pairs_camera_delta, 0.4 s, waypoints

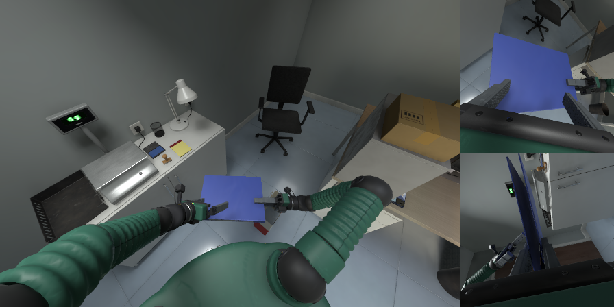R 127 236 748, -100 -2 3, 1 64 77, 21. L -71 208 643, 48 10 87, 88 -2 -48, 110. Base. Head -20 50. Camera 1678, 0 -64 -77

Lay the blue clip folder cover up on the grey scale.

R: position x=-1 y=+0 z=-1 rotation rx=+0.2 ry=+0.1 rz=+0.0 grip=-21 | L: position x=+0 y=+1 z=-1 rotation rx=+0.1 ry=+0.1 rz=+0.0 | base forward=+41 left=+113 turn_left=+12.2 | head pan=+0.1 tilt=+0.0
